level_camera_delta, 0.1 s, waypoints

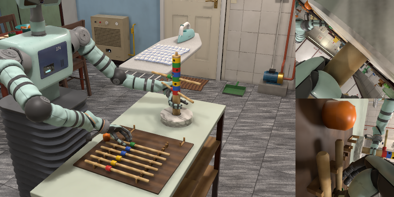R -113 803 1255, 66 66 -35, 47 0 88, 22, tips 13 22 104, 17 56 105, 3 57 105. L 161 739 1489, 73 0 -68, 68 0 73, 36, tips 13 -15 104, 18 -65 105, 3 -63 105. Base. Camera 1657, -1 42 91, 100 2 0

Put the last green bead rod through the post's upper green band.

R500502500501500501493t500506500i500496500m501496500 L501500499500500500499t500500500i500501500m500500500 B500501500
